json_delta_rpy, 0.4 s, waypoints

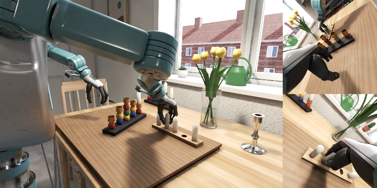R 580 -169 71, -1 0 -100, 99 -17 -1, 11, tips 16 35 123, 24 61 125, 6 62 125. L 399 159 125, 0 0 -100, -65 76 0, 53, tips 15 -13 124, 23 -80 125, 6 -80 125. Base. Camera 19 -706 374, 60 77 -23, 79 -62 0

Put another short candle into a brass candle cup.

{"right": {"position": {"x": -1.4, "y": 6.2, "z": 59.3}, "rotation": {"roll": 0.0, "pitch": 0.0, "yaw": -4.8}, "grip": 0.00, "thumb": {"thumb_x": 1.0, "thumb_y": 10.7, "thumb_z": -2.9}, "index": {"index_x": -1.8, "index_y": -6.2, "index_z": -2.1}, "middle": {"middle_x": -0.5, "middle_y": -6.1, "middle_z": -2.1}}, "left": {"thumb": {"thumb_x": 0.3, "thumb_y": -0.3, "thumb_z": -0.1}, "index": {"index_x": 0.0, "index_y": 0.1, "index_z": 0.0}, "middle": {"middle_x": 0.2, "middle_y": -0.3, "middle_z": 0.0}}, "base": {"forward": -0.1, "left": 0.0, "turn_left": 0.0}}
